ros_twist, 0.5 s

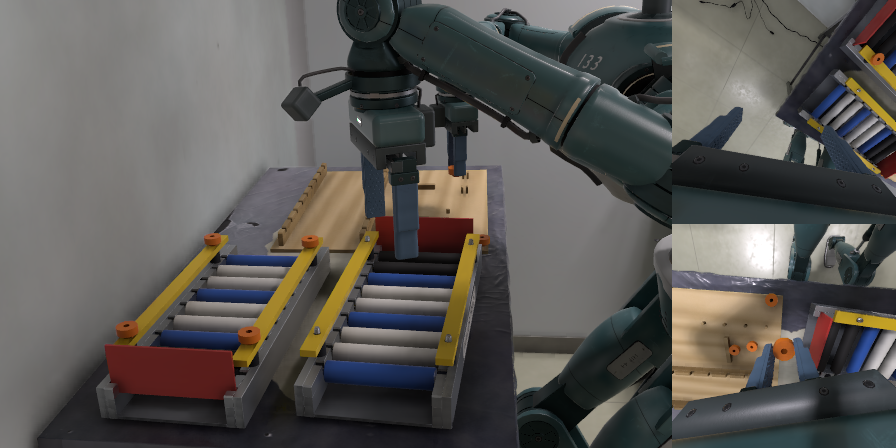R 309 -201 173, 0 0 -100, -29 96 0, 27. L 355 458 310, 0 0 -100, 35 -94 0, 110. Base. Camera 265 1206 590, 18 -92 -35, -98 -17 -6

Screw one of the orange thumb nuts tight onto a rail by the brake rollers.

right_twist: {linear: {x: -0.037, y: 0.201, z: -0.009}, angular: {x: 0.00, y: 0.01, z: 0.69}}
right_gripper: {position: 0.022}
left_twist: {linear: {x: 0.000, y: 0.000, z: 0.000}, angular: {x: 0.00, y: 0.00, z: 0.00}}
left_gripper: {position: 0.110}
cmd_vel: {linear: {x: 0.000, y: 0.000}, angular: {z: 0.000}}
